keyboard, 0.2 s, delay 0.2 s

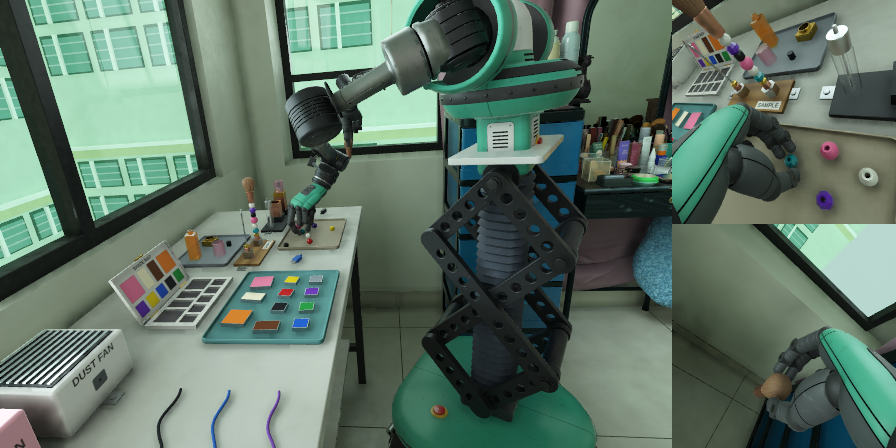R 29 207 1447, 1 100 2, 9 -2 100, 26, tips 14 25 124, 24 66 125, 6 66 125, -10 43 56, -22 42 51. L -129 392 1069, -8 100 5, 83 4 56, 18, tips 15 -31 125, 24 -63 126, 6 -64 126, -10 -40 67, -21 -39 60. Base. Camera 414, -3 34 94, 100 8 0

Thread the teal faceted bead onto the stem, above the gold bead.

R> x15 L> x18 thumb 0 2 0 index 0 3 0 middle 0 2 0
